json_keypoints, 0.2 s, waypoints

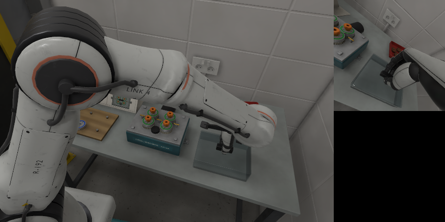R 427 -450 95, 0 0 -100, 99 -14 0, 12, tips 21 50 176, 34 83 178, 9 83 177, -14 57 87, -30 57 79. Base. Camera -69 -294 699, 72 10 -68, 18 -98 4
{"arm": {"points": [427.1, -450.7, 215.0, 411.6, -448.1, 95.0, 443.2, -452.5, 95.1], "thumb": [20.9, 49.8, 176.1], "index": [33.8, 82.6, 177.7], "middle": [8.7, 83.4, 177.2], "ring": [-14.0, 57.2, 87.4], "little": [-29.8, 57.1, 78.7]}, "base": [0.0, 0.0, 0.000]}

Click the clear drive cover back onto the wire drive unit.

{"arm": {"points": [427.8, -450.7, 264.8, 418.0, -448.9, 144.8, 437.8, -451.6, 144.8], "thumb": [24.4, 79.6, 164.7], "index": [31.0, 67.8, 172.0], "middle": [8.1, 71.0, 171.1], "ring": [-14.0, 58.3, 83.4], "little": [-29.8, 58.1, 75.8]}}
